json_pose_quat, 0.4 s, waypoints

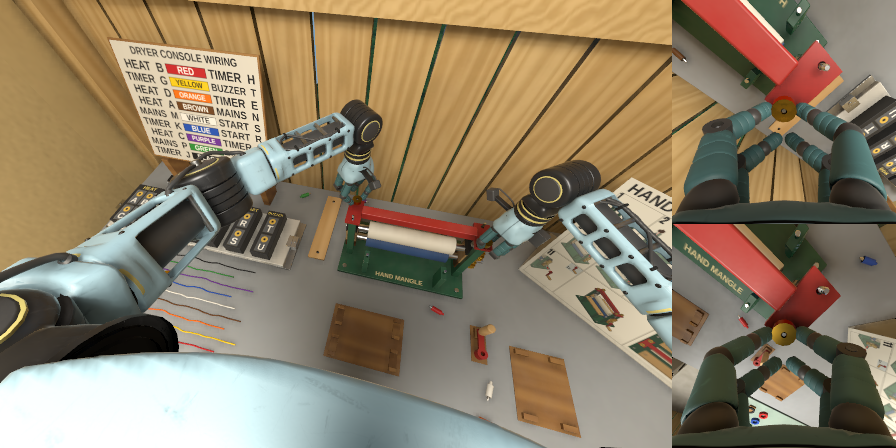R 484 -278 1019, 0 -1 -100, 67 -75 0, 21, tips 18 -18 130, 19 19 130, -19 10 128, -19 -10 128. L 565 77 1018, 0 0 -100, -67 74 0, 21, tips 19 19 131, 19 -19 131, -19 -9 128, -19 9 128. Base. Camera 121 17 1550, 53 13 -84, 24 -97 0
{"right": {"position": [0.484, -0.278, 1.019], "rotation": [0.002, 0.934, 0.357, -0.002], "gripper": 0.021, "thumb": [0.018, -0.018, 0.130], "index": [0.019, 0.019, 0.130], "middle": [-0.019, 0.010, 0.128], "ring": [-0.019, -0.010, 0.128]}, "left": {"position": [0.565, 0.077, 1.018], "rotation": [0.001, 0.357, -0.934, -0.001], "gripper": 0.021, "thumb": [0.019, 0.019, 0.131], "index": [0.019, -0.019, 0.131], "middle": [-0.019, -0.009, 0.128], "ring": [-0.019, 0.009, 0.128]}, "base": [0.000, 0.000, 0.000]}

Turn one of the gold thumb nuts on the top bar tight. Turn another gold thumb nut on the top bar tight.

{"right": {"position": [0.479, -0.264, 1.019], "rotation": [0.000, 0.998, -0.061, 0.001], "gripper": 0.006, "thumb": [0.018, -0.016, 0.129], "index": [0.019, 0.016, 0.129], "middle": [-0.019, 0.009, 0.127], "ring": [-0.019, -0.009, 0.127]}, "left": {"position": [0.569, 0.062, 1.018], "rotation": [0.002, -0.061, -0.998, 0.001], "gripper": 0.007, "thumb": [0.019, 0.018, 0.131], "index": [0.019, -0.017, 0.131], "middle": [-0.019, -0.010, 0.129], "ring": [-0.019, 0.010, 0.128]}}
